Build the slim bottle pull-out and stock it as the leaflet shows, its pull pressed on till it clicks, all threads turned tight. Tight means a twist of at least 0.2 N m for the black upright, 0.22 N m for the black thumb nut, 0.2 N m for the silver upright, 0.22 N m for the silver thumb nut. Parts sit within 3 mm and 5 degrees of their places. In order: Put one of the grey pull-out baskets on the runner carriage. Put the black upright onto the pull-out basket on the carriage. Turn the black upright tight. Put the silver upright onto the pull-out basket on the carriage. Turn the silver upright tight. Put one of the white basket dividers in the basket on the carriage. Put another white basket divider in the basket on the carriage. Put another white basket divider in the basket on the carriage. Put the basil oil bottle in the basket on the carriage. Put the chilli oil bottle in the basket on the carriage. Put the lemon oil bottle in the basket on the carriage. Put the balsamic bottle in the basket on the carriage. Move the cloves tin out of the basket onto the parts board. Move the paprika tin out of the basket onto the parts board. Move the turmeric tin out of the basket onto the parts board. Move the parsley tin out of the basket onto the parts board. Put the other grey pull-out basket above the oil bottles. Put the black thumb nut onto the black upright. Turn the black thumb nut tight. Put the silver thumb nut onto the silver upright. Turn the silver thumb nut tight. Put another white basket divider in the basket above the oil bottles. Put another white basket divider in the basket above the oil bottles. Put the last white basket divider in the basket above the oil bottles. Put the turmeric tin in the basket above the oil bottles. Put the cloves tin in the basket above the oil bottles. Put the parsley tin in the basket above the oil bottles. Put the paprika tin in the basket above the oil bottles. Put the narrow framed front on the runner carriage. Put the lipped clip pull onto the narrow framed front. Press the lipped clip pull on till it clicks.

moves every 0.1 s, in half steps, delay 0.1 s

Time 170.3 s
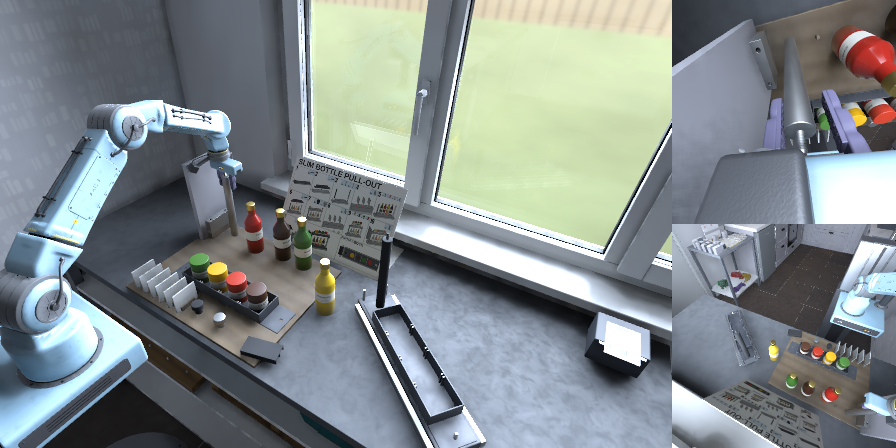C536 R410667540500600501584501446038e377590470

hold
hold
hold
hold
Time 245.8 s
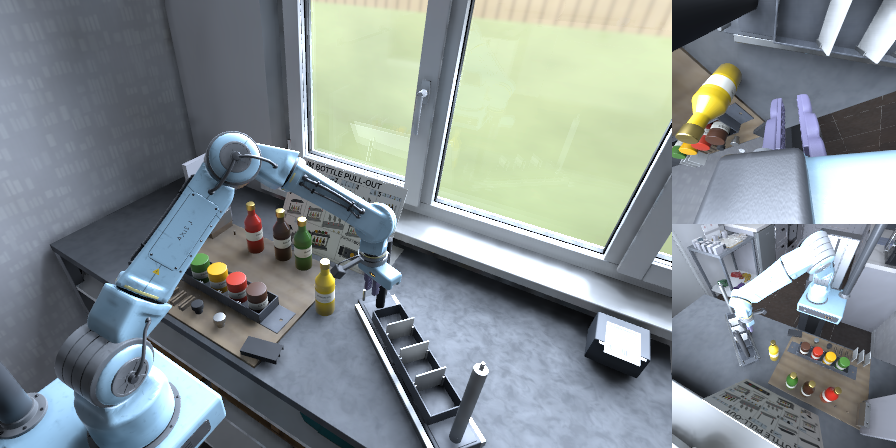C536 R522676432500600501566500425014e452587423

R430478597500478500500e438490525
R428480599500476500500e442492521
R426486600500476502500e444498522
R428490601500476502500e450506524
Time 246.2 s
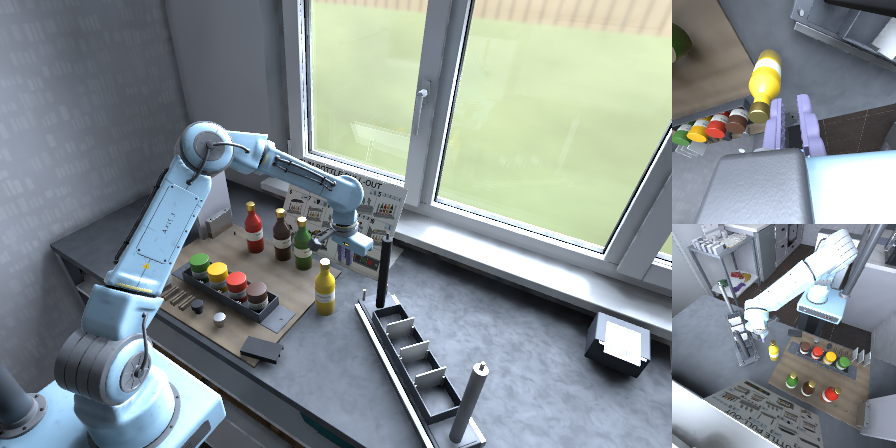C536 R505671454500600500578500438014e437585429

R430492599500476500500e452510524
R428494599500476500500e456514523
R428494599500476500500e460516521
R430492599502478500500e464520523
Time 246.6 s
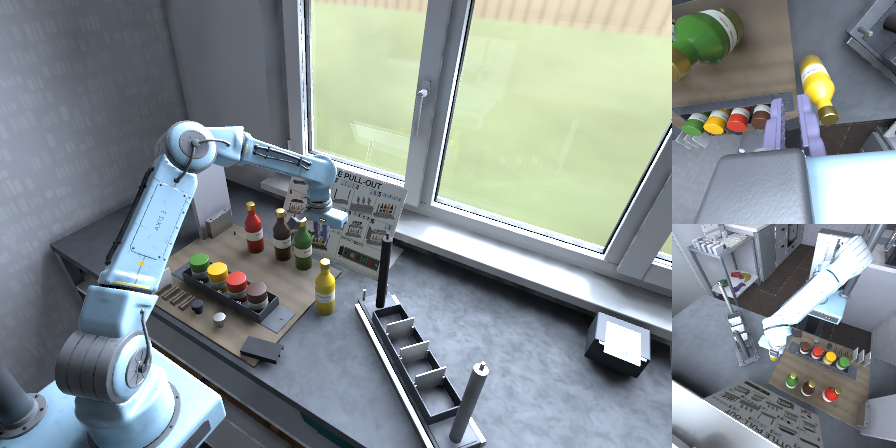C536 R489669476500600500588500453014e427587434

R432494593502478500500
R439496581500480500500
R455496563500486500500
R468498544500490500500
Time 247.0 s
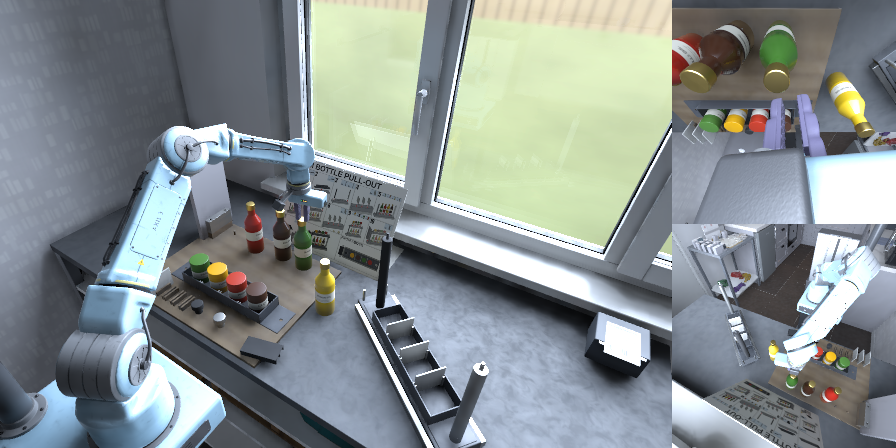C536 R475668495500600500595500468014e420592439

R486498521
hold
hold
hold
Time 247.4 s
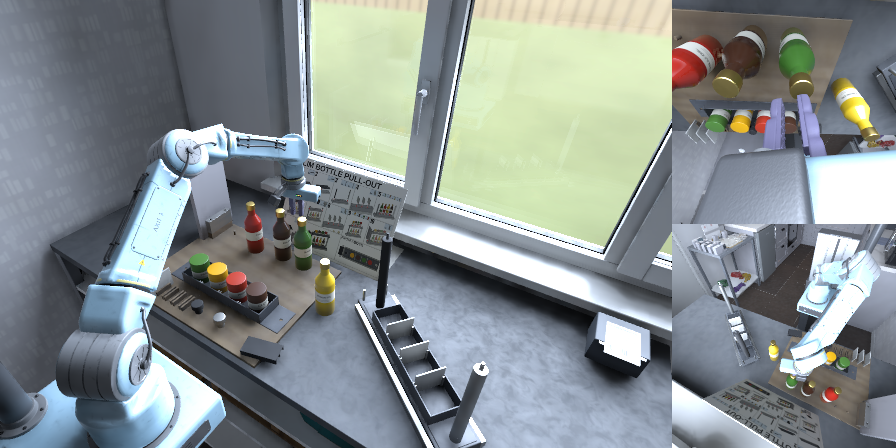C536 R472668499500600500596500470014e419594441

R500500500
hold
hold
R500500500500500500526
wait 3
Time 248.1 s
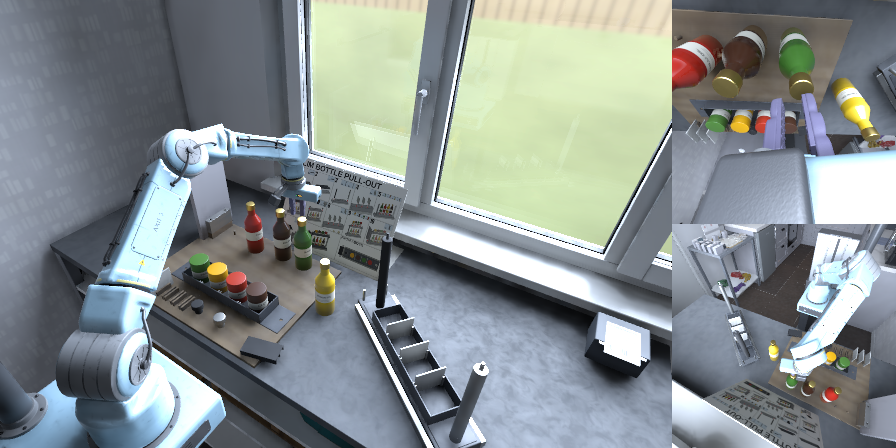C536 R472668499500600500595500470024e419594441

hold
hold
R500510500
R500526500
